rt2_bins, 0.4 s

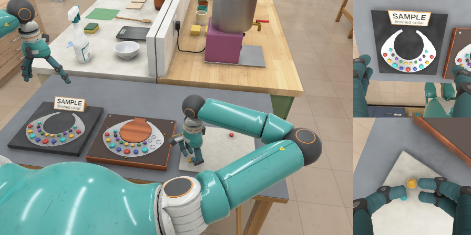R 387 -226 29, 0 0 -100, 80 60 0, 17, tips 0 -17 130, 12 16 131, -12 16 130. L 499 304 231, 0 0 -100, 0 -100 0, 126, tips 0 75 145, 12 -74 147, -12 -74 147. Base. Camera -206 -265 757, 73 11 -67, 15 -99 0

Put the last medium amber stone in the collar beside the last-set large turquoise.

0 127 125 127 128 128 128 220 128 128 128 128 128 128 128 128 128 128 128 128 128 128 128 0 128 128 128 128 128 128 128 128 128 128 128 128
